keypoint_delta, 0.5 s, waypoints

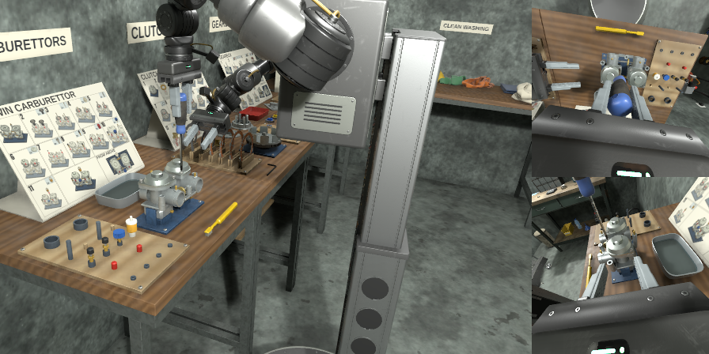R -173 420 1186, -33 42 -84, -93 0 37, 48. L -188 290 1053, 4 100 -2, -45 0 -89, 33. Base. Camera 1428, 3 40 92, 100 -6 0

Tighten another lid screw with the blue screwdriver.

R500499500 L501500499535500541461500479 B500500500
